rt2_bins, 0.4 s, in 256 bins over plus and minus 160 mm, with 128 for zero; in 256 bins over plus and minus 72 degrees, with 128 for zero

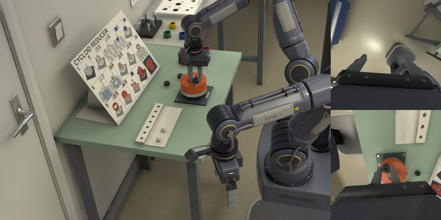R 449 -152 111, 0 0 -100, 100 2 0, 23. L 202 461 200, 0 0 -100, 47 -88 0, 110. Base. Camera -10 1367 1186, 29 -74 -61, -95 -30 -9

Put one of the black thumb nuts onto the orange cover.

0 128 128 125 128 128 128 255 128 128 128 128 128 128 0 128 128 128
